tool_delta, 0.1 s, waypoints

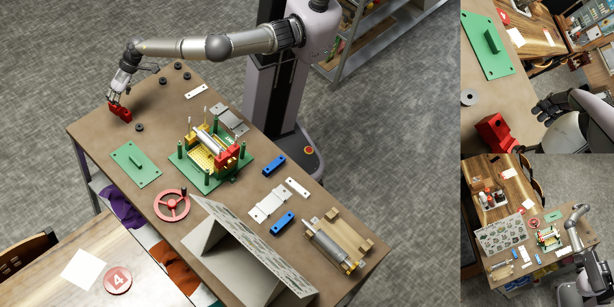R -286 1532 1211, -10 99 7, -54 1 -84, 46, tips 13 10 104, 18 68 105, 3 68 105, -10 69 102. Base. Camera 1646, 5 84 54, 100 -6 0

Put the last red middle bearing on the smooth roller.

R487501543502499512501t500500500m500499501r500500500 B500500500
